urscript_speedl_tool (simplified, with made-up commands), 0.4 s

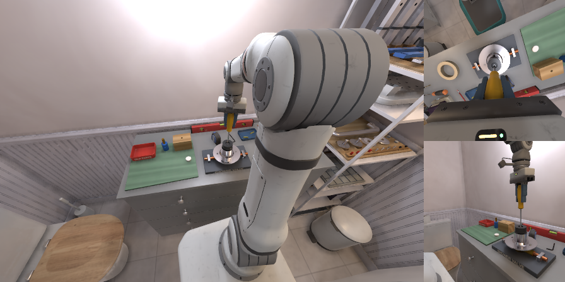R 81 400 513, 0 100 0, -99 0 12, 27. Base. Camera 664, 0 70 71, 100 0 0

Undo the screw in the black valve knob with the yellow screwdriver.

speedl(in_tool([0.000, 0.002, -0.004, 0.00, 0.01, 1.83]), a=5)
rq_move(255)
set_base([0.000, 0.000, 0.000])
